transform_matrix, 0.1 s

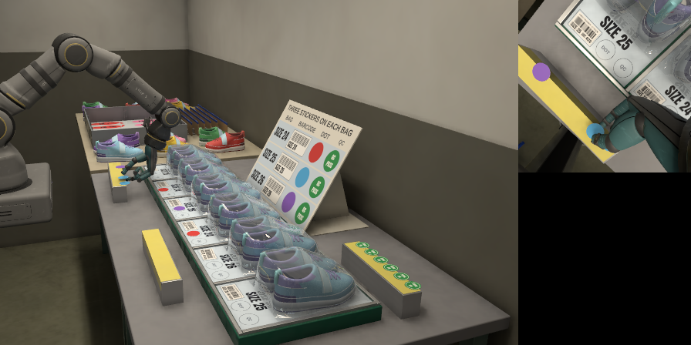R 385 99 33, -90 5 -43, 43 -1 -90, 3, tips 13 28 105, 13 51 106, 5 36 63. Base. Camera 221 -1393 505, 35 89 -30, 93 -36 1
matrix: 0.049 0.426 -0.903 0.385 0.999 -0.015 0.047 0.099 0.006 -0.905 -0.426 0.033; gripper: 0.003; thumb: 0.013 0.028 0.105; index: 0.013 0.051 0.106; middle: 0.005 0.036 0.063
base: 0.000 0.000 0.000

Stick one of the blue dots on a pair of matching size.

matrix: 0.101 0.495 -0.863 0.393 0.995 -0.049 0.088 0.106 0.001 -0.868 -0.497 0.053; thumb: 0.013 0.027 0.105; index: 0.013 0.050 0.106
